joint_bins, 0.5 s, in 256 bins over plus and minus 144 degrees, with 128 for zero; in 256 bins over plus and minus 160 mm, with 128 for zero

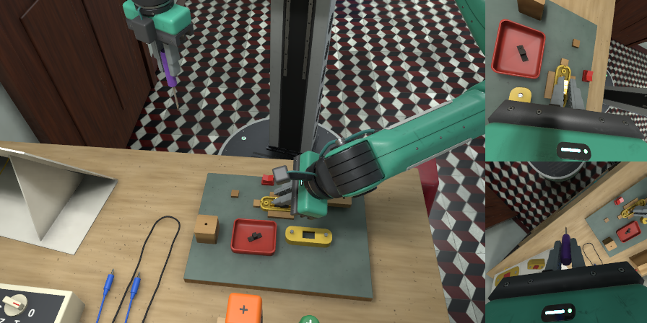R joints 92 39 -90 120 -88 90 -85, 475 -126 263, -1 0 -100, 25 97 -1, 16. L joints 48 40 -64 92 -89 69 -33, 557 120 56, -14 -57 -81, -93 -20 30, 9. Torso joints 703. Camera 993 222 700, -59 -24 -77, -33 94 -4

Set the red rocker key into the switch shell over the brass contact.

128 128 128 128 128 128 128 1 127 131 126 137 113 120 132 1 128
